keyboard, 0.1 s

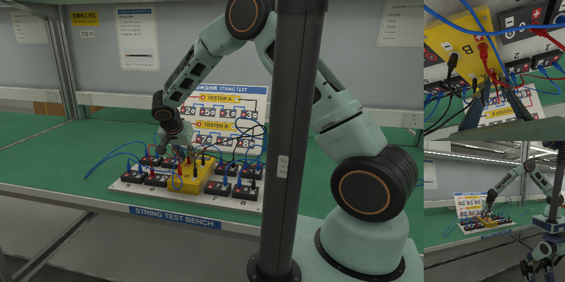R -92 422 899, 15 82 56, -96 0 27, 23. Base. Camera 1357, 0 37 93, 100 1 0

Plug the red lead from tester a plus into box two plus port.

> a1 r12 s5 z5
